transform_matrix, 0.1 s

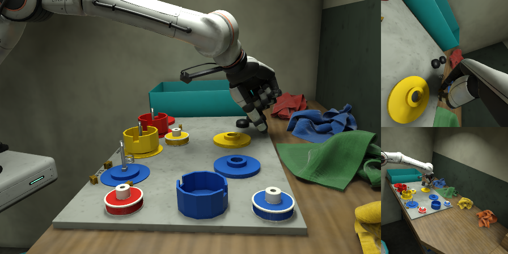R 758 379 846, 42 2 -91, -6 100 0, 0, tips 22 52 176, 23 82 177, 10 62 97, -14 59 85, -30 58 78. Base. Camera 898 -397 1095, -40 87 -30, 92 40 -5
matrix: -0.904 -0.057 0.424 0.758 -0.052 0.998 0.023 0.379 -0.425 -0.001 -0.905 0.846; gripper: 0.000; thumb: 0.022 0.052 0.176; index: 0.023 0.082 0.177; middle: 0.010 0.062 0.097; ring: -0.014 0.059 0.085; little: -0.030 0.058 0.078
base: 0.000 0.000 0.000

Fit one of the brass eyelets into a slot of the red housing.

matrix: -0.897 -0.075 0.436 0.736 -0.063 0.997 0.041 0.372 -0.438 0.010 -0.899 0.866; thumb: 0.022 0.053 0.176; index: 0.022 0.081 0.177; middle: 0.009 0.062 0.097; little: -0.030 0.057 0.078
